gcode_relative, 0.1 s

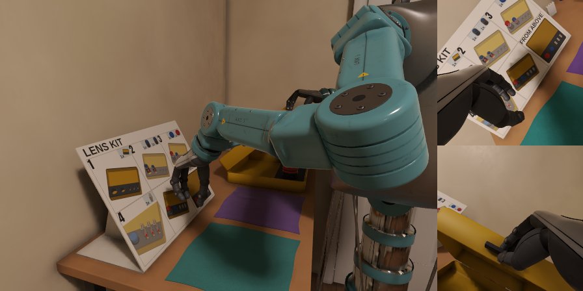R 421 -189 279, 41 53 -74, 73 30 61, 2, tips 15 29 124, 21 46 124, 6 47 123. L 340 422 132, 0 0 -100, -100 -5 0, 34, tips 15 -22 125, 21 -72 125, 4 -72 125. Base. Camera -107 816 407, 66 -71 -24, -74 -68 0

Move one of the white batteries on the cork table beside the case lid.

T1 G91 G1 X1.1 Y2.5 Z-0.3 A0.0 B0.0 C0.0 S0.0
T2 G91 G1 X0.0 Y0.0 Z0.0 A0.0 B0.0 C0.0 S34.5
M100 (base) 0.5 -0.5 -0.3
